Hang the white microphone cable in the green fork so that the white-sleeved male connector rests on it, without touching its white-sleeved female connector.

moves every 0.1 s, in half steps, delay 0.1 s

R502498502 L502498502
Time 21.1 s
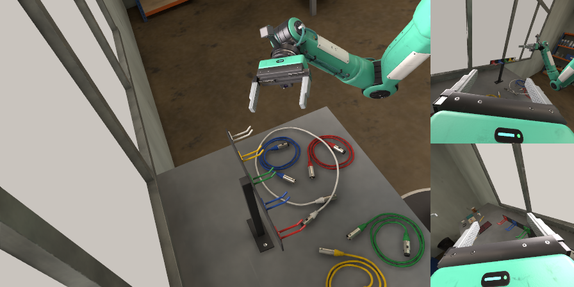C549 R501648391474519405407520530110e583700456 L604648293411508544544498590110e721697302

R504508489507500505500
R506524468517502511500
R512540449529504521500
R517556435541504530500
R523562434542504536500
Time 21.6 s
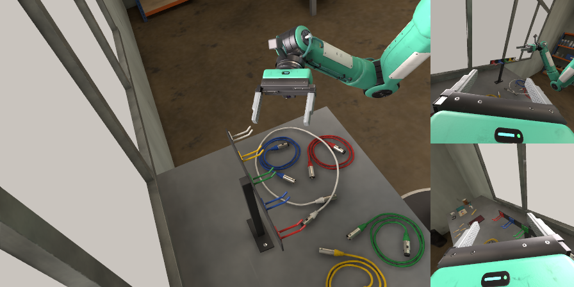C549 R502655382470531410406503533110e583700456 L603647293411508544544498590110e721697302

R529564445539504541500
R536568458536504546500 L504498501
R541574469531502551500
R545578480523500552500
R549580488516496550500
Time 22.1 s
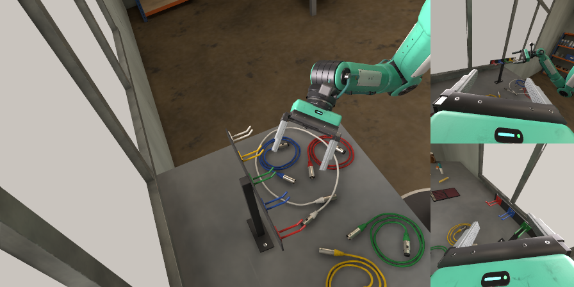C549 R511675369450542424416453529110e598701457 L604647293411508544544498590110e721697302

R544578487509492543500
R537574482500490537500
R532570475492488530500
R528568468488486523500
R523566465488484513500e427462581
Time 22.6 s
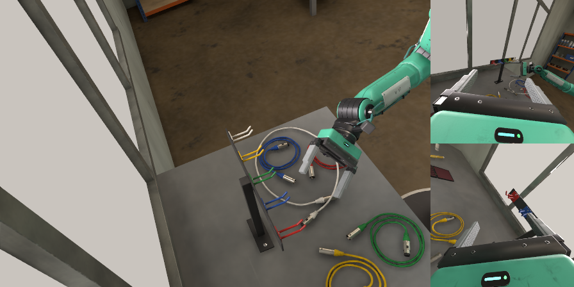C549 R522696363445524420437425521110e622695466 L604647293411508544544498590110e721697302

R520564469490480502500e387456583
R519562474491478494500
R515562485498478488500
R511564494505476483500e313412551
R506560509512476477500e314398529
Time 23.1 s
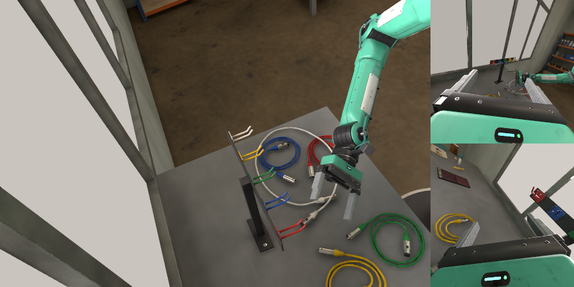C549 R527714356461520410432428514110e590681486 L604647293411508544544498590110e721697302

R503558526517476472460e318380509
R497554546524478466460e329364493
R492546559529480463460e339352474
R494534569533486461460
R499524574534494456471
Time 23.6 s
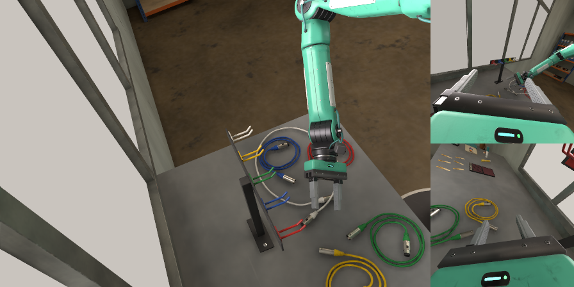C549 R525729368489545412413452487051e542647487 L603648293411508544544498590110e721697302

R510518576531504453500
R523514571527514453500
R536512564517526456500
R546514556506536460500
R543518550496546470500e516516517
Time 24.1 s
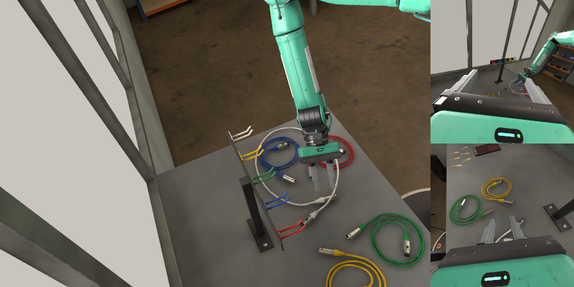C549 R530734387503565424400496493032e519616471 L604648293411508544544498590110e721697302

R531524549492554483500e533544540
R519534551495558497500e548560553
R513544565503558505500e559566559
R511542563508550509500
R512534557511536506500
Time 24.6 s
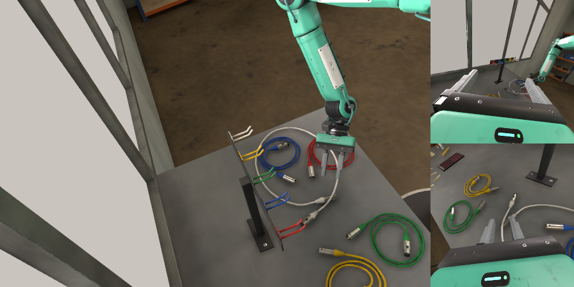C549 R536743402469564429410505543032e528627481 L604647293411508544544498590110e721697302

R510522537509522502500
R505508513504508501500
hold
hold
hold
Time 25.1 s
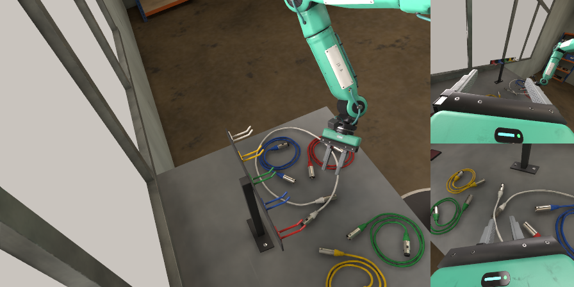C549 R537747409459566437416500555032e535633486 L603648293411508544544498590110e721697302

R502496502
R504498499
R508506488500498502500
R514518481500494502500
R516528476498492500500
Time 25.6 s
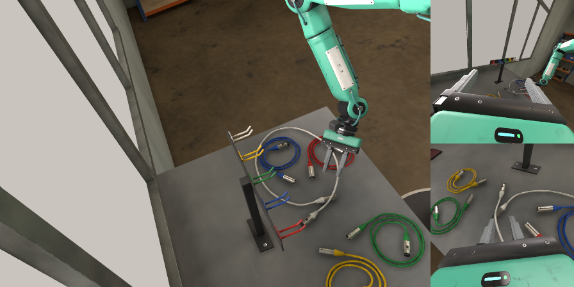C549 R538749407460566437416500554032e535634487 L604647293411508544544498590110e721697302

R514534477498490500500
R510536481
R505530487
R503522493
R502514498
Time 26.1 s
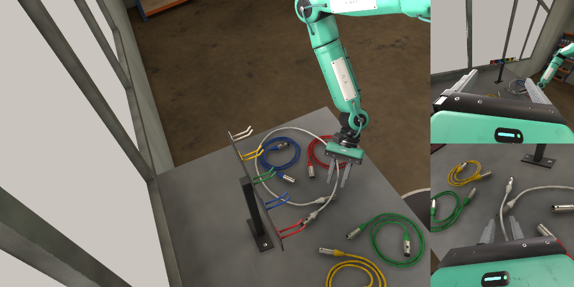C549 R540758402463565434413500549032e542645488 L604647293411508544544498590110e721697302

hold
hold
R502498502500498500467
hold
hold
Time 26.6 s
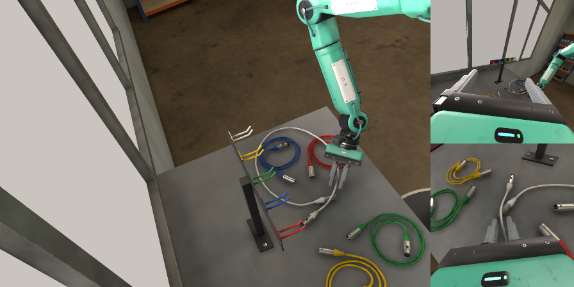C549 R540759402464566434412500548009e543647488 L604647293411508544544498590110e721697302

hold
hold
hold
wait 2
R504496501
hold
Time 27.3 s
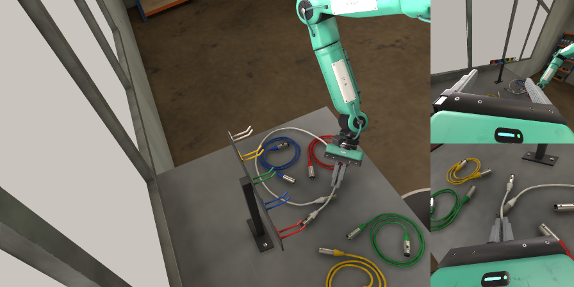C549 R540759402464566434412500548005e543647488 L604647293411508544544498590110e721697302

hold
R504496499500502502500
R507494492500508502500
R511490485498516500500
R516488476498524500500
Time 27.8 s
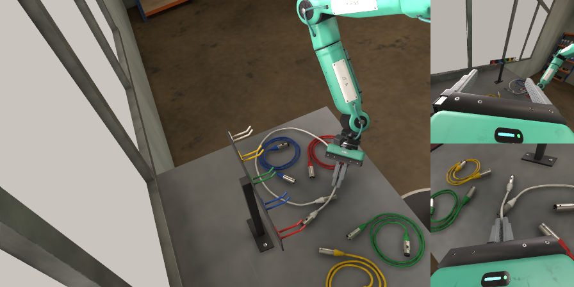C549 R541759401462566435413499550005e544648489 L604647293411508544544498590110e721697302

R520490469500530500500
R521494463500532502500
R519498461500534502500
R517506464500534500500
R517512464498532500500
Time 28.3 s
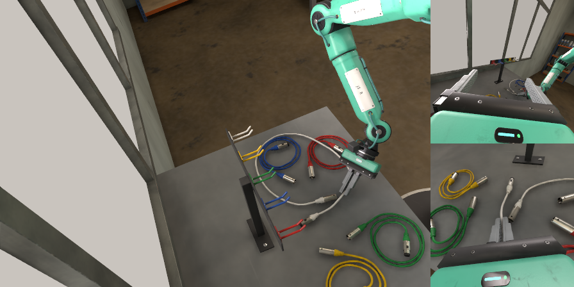C549 R545757392445565448431499572005e555661488 L604647293411508544544498590110e721697302

R514516469498532500500
R511518475500530500500
R508518482500518500500
R506516491
R502508498
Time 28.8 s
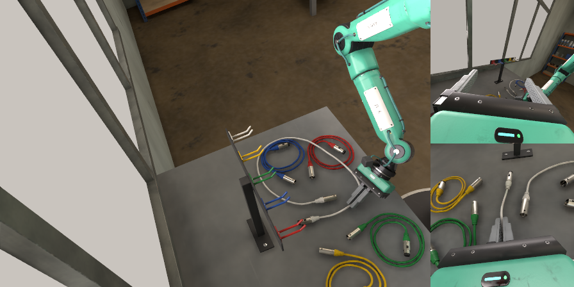C549 R549762384433564463452500588005e569678482 L604647293411508544544498590110e721697302

hold
hold
hold
R502498500500500500517
hold
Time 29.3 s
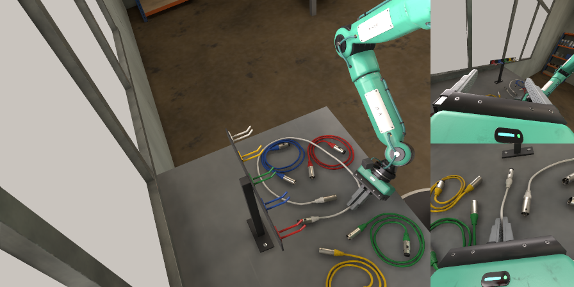C549 R549763384433564463452500588005e570679481 L604647293411508544544498590110e721697302

hold
hold
R502496502500502502500
R501484504500508502500
R498468509500514500518
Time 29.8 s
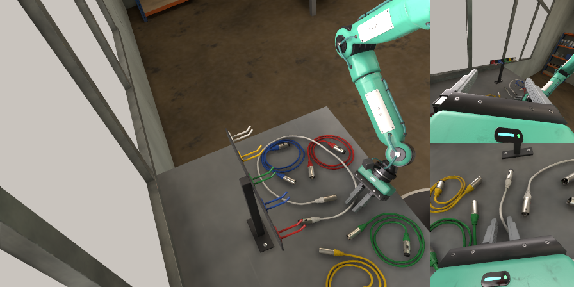C549 R549762384432564464453499588022e570679481 L604648293411508544544498590110e721697302

R493456516498520500500
R489450525498524500500
R483456536500528500500
R478468543500528502500
R480480539500522502500
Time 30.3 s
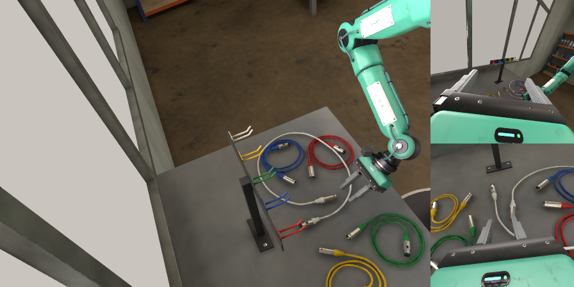C549 R546752389427564477471500596040e573677484 L604647293411508544544498590110e721697302

R485490534500516502500
R492496518500510500500
R497498507500504500500
hold
hold
R492514500500502500500
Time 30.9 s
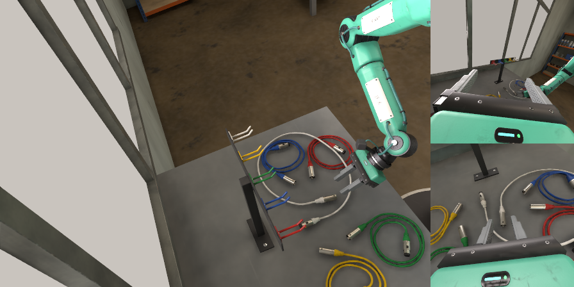C549 R542750395424564487483500599040e574676486 L604647293411508544544498590110e721697302

R479530498500504500500
R473542497500506500500
R469546496
R473540497498502500500
R481530498498502500500
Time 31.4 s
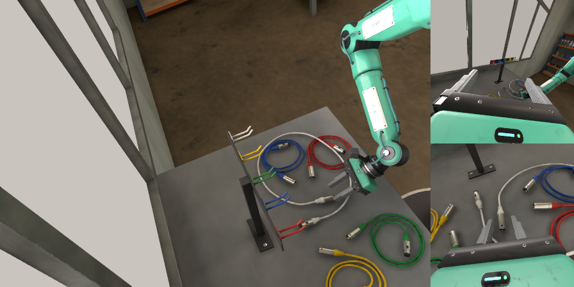C549 R537757395424564490486500599040e574680482 L604647293411508544544498590110e721697302

R490520500
R494512501
hold
hold
R500500500500500500460
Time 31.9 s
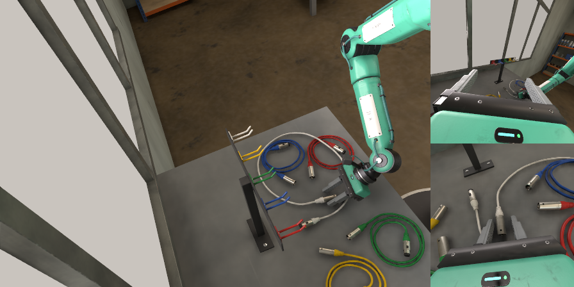C549 R532764394423563490487500599040e574682480 L604647293411508544544498590110e721697302

hold
hold
hold
hold
R502498502
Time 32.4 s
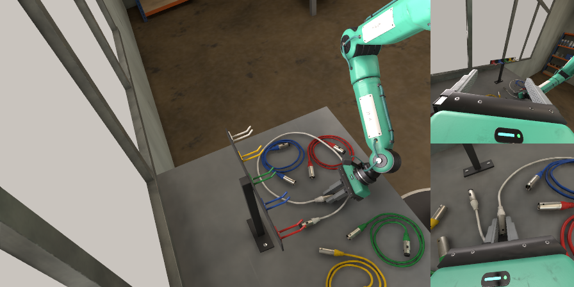C549 R532764394423563490487500599018e574682480 L604648293411508544544498590110e721697302

hold
hold
R502482500493504497500
R502462498487510495500
R499442494482516492500
R498430490477520488500
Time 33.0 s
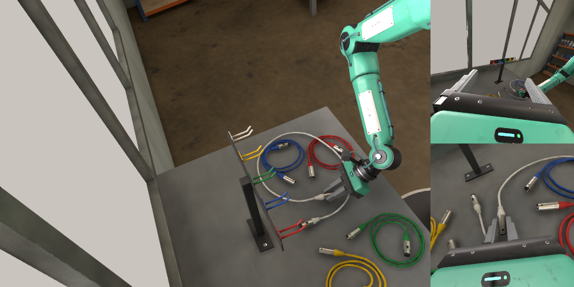C549 R532760394424565490491505599018e574680482 L604647293411508544544498590110e721697302

R498424488475522489500
R496424489473522489500
R494426489473522489500
R493426487475522489500
R491426488475522489500
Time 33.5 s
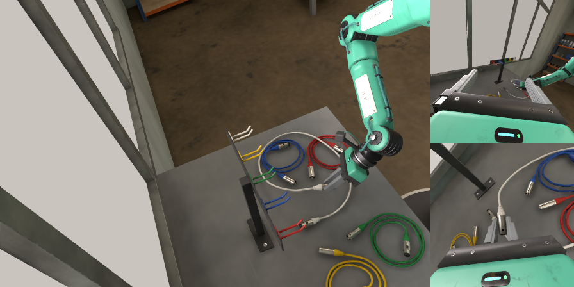C549 R531738390431571488515530594018e574676486 L604647293411508544544498590110e721697302

R489430486475522489500
R489430486475522487500
R489432486473522487500e511510496
R487434488473522489500
R487436488475522489500
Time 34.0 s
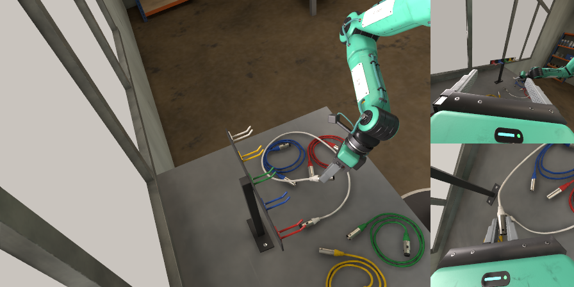C549 R527720386437576484539548578018e575676487 L604648293411508544544498590110e721697302

R485438487475522489500
R485440487473522489500
R485444489473522489500
R483446489475522489500
R484450491475522487500
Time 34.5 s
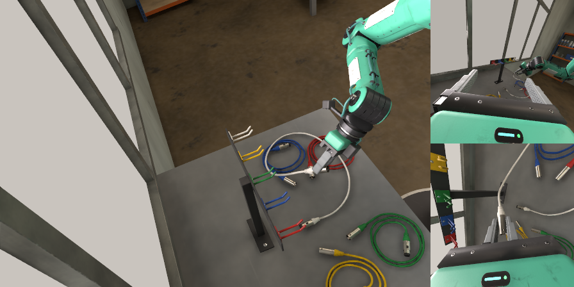C549 R523704383442579478560559554018e577680483 L604647293411508544544498590110e721697302

R484452491475522487500
R484454491475522489500
R482456492473522489500
R482462493473522489500e510530459
R485464495475522489500
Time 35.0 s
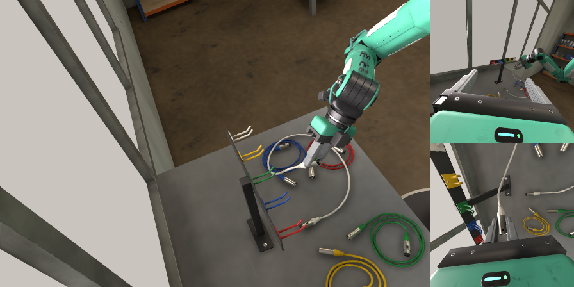C549 R517692380446579470576561525018e577687475 L604647293411508544544498590110e721697302

R485466495475522489500
R483470495475522489500
R483474495473522487500
R485476497473522487500
R485476499475522489500
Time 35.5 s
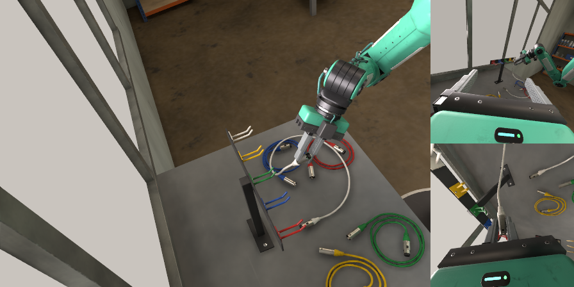C549 R512684378449577462585553493018e579694465 L604648293411508544544498590110e721697302

R486478501475522489500
R486482501475522489500
R486486503475522489500
R486486503473522487500
R488488502473522487500
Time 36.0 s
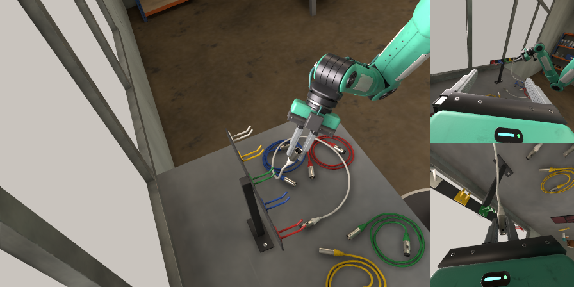C549 R508679378449574456586540467018e582700455 L604647293411508544544498590110e721697302

R491490504475522489500e523520454
R491492506475524489500
R491494506475524489500
R493494506475522489500
R495496507480516490500
